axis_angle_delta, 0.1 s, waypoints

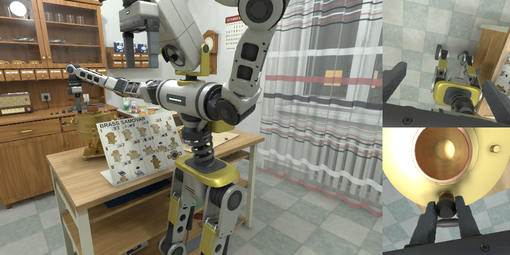R 283 -714 294, 0 0 -100, 15 99 0, 27. L 307 148 528, 0 0 -100, 0 -100 0, 110. Base. Camera 559 662 524, -59 -76 -27, -79 62 -1

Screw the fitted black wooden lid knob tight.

right position: 0.0 0.0 -0.2; rotation: 0.01 0.01 1.00 0.6; gripper: 3.7
left position: 0.0 0.1 0.0
base: -0.1 0.0 0.0
